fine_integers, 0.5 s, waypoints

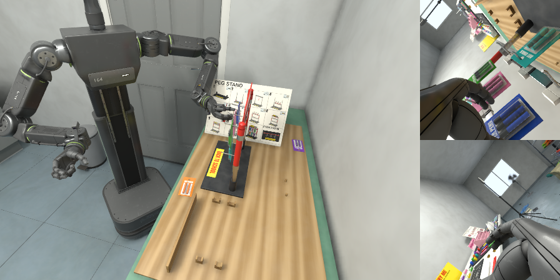R 513 -248 230, 95 31 7, 31 -95 0, 54, tips 12 6 105, 20 73 105, 5 72 105, -8 34 55, -18 32 50. L 531 364 247, 76 65 5, -65 76 0, 53, tips 13 -6 105, 20 -72 105, 5 -72 105, -8 -34 55, -18 -33 49. Base. Camera 1122 -192 706, -64 48 -60, 58 82 4
51310,-24792,22991,-19786,-3154,-21167,5417,1231,574,10450,1968,7280,10527,545,7222,10526,-807,3414,5529,-1767,3239,5030,53085,36364,24696,-5348,14487,5576,5338,1250,-620,10478,2022,-7186,10526,530,-7249,10497,-844,-3363,5512,-1824,-3336,4885,0,0,0

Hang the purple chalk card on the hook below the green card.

51276,-24808,23004,-19804,-3157,-21152,5403,1234,560,10449,1966,7297,10527,542,7238,10528,-809,3423,5533,-1749,3241,5044,46390,38677,28457,-6284,15410,5090,5418,1252,-553,10476,2020,-7154,10526,527,-7302,10497,-847,-3363,5540,-1759,-3291,4894,17,15,0
